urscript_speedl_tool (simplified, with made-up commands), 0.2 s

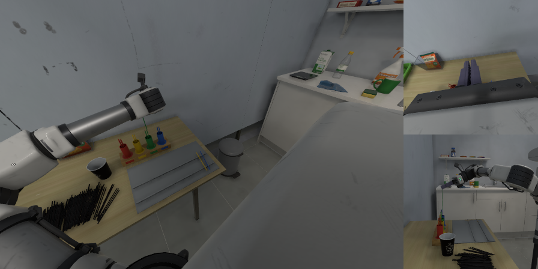R -272 277 530, -56 43 71, 79 0 62, 3. Base. Camera 570, 0 64 77, 100 0 0

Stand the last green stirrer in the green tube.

speedl(in_tool([-0.060, -0.002, 0.030, 0.00, 0.00, 0.00]), a=5)
rq_move(255)
set_base([0.000, 0.000, 0.00])
